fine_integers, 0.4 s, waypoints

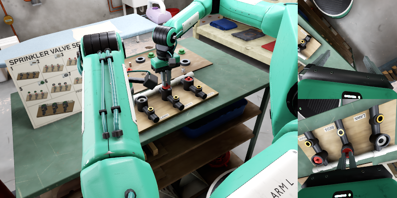R 522 -136 103, 1 0 -100, 71 71 1, 11. L 500 286 240, 0 0 -100, 0 100 0, 110. Base. Camera 255 620 629, 34 -72 -61, -93 -37 -8
52236,-13560,10257,11998,28962,42,1061,50019,28631,23993,11,-31392,13,11000,0,0,0

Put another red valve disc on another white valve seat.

52258,-13555,9368,11997,28960,56,678,50033,28627,23986,10,-31401,5,11000,2,2,0
